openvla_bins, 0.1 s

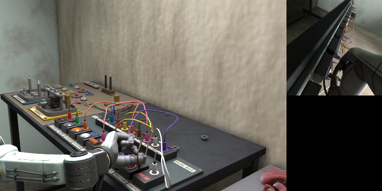R -2 172 900, 86 11 50, -45 -32 84, 0, tips 22 43 128, 25 67 131, 8 54 76, -13 52 68. Base. Camera 476, 2 -96 -27

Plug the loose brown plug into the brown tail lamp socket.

129 129 128 128 128 128 0 128 128 128 128 128 128 128 128 128 128 128 128 128 128 128
